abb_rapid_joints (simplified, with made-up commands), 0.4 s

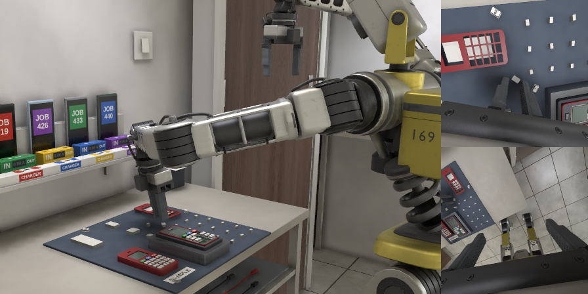R joints 134 17 -102 83 -49 98 -116, 401 -44 392, 0 0 -100, 0 -100 0, 110. L joints 68 51 -75 78 87 -85 -72, 487 301 39, -9 -16 -98, -99 12 7, 22. Torso joints 348. Base. Camera -486 1020 466, 71 -67 -20, -68 -73 2
T_ROB_R: MoveAbsJ [134.0,17.2,-102.4,82.7,-48.9,97.5,-116.4], v10, fine, tool0;
T_ROB_R: g_MoveTo 110.0;
T_ROB_L: MoveAbsJ [67.6,50.9,-75.5,77.8,87.4,-84.8,-71.8], v10, fine, tool0;
T_ROB_L: g_MoveTo 22.2;
Set_torso [347.8];
Set_base [0.0,0.0,0.0];

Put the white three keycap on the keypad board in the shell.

T_ROB_R: MoveAbsJ [134.0,17.1,-102.3,82.6,-48.8,97.6,-116.4], v10, fine, tool0;
T_ROB_L: MoveAbsJ [68.1,50.4,-76.3,74.1,91.5,-84.8,-96.6], v40, fine, tool0;
